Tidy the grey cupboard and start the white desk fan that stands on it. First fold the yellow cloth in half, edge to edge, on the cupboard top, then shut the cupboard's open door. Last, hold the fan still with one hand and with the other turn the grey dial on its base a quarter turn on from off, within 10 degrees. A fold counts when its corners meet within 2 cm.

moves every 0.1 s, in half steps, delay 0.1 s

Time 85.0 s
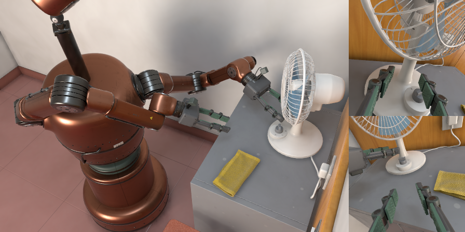C546 R530739470590544497496500400044e409659434 L589736479564531430426499433058e503772575

L441472543514488511500
L461482528508492509500
L479490514
hold
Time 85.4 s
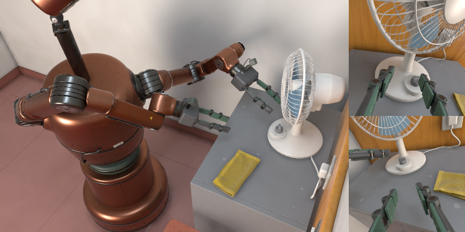C546 R530739470590544497496500400044e409659434 L579731487567541438432500427058e502763583

hold
hold
hold
hold
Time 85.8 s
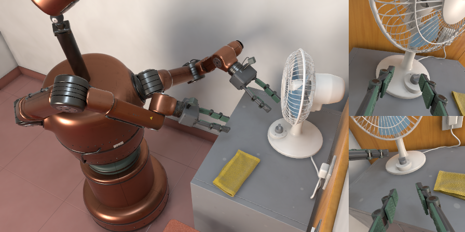C546 R530739470590544497496500400044e409659434 L578731488567542438432500427058e502762583

hold
hold
hold
hold
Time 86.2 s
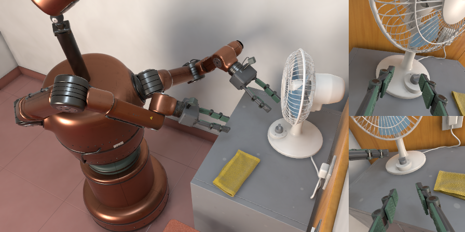C546 R530739470590544497496500400044e409659434 L578731488566542438432500427058e502762583

hold
hold
hold
hold
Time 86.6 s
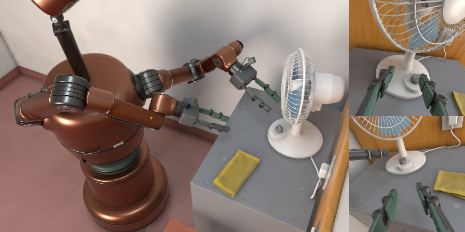C546 R530739470590544497496500400044e409659434 L578731488566542438432500427058e502762583

done
